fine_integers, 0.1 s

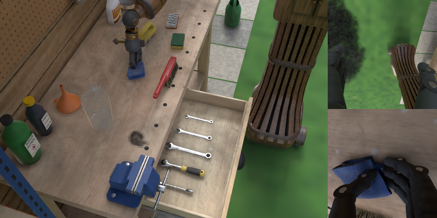R 422 -751 180, 20 4 -98, -96 -18 -21, 12, tips 0 -19 146, 23 12 147, 0 11 147, -23 11 147. L 436 371 454, 0 0 -100, 0 -100 0, 126, tips 0 76 145, 23 -74 147, 0 -74 147, -23 -74 147. Camera 1517 -176 1350, -58 -23 -78, -32 95 -5
42178,-75144,18036,-22868,18959,-1945,1250,0,-1936,14593,2303,1230,14680,0,1083,14719,-2303,1051,14700,43555,37078,45366,31409,-6,-2,12610,0,7575,14486,2303,-7409,14653,0,-7409,14653,-2303,-7409,14653

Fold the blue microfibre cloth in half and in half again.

42018,-75174,17758,-22892,18995,-1862,661,0,-1920,14466,2303,730,14680,0,483,14719,-2303,451,14700,43571,36995,45384,31416,-8,-5,12610,0,7575,14485,2303,-7410,14652,0,-7410,14652,-2303,-7410,14652
